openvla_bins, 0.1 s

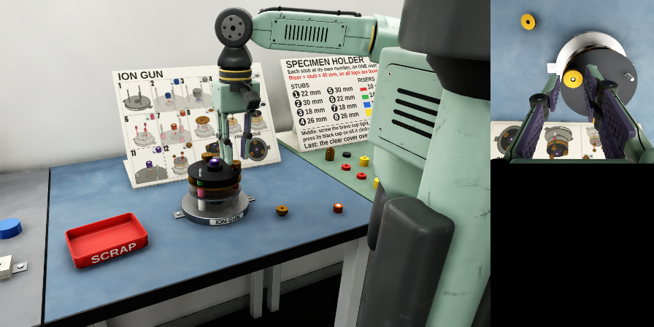R -20 -25 752, -1 91 40, -90 17 -40, 30. Base. Camera 418, 1 -92 -40

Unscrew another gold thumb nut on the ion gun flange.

128 128 128 128 167 145 63 128 128 128
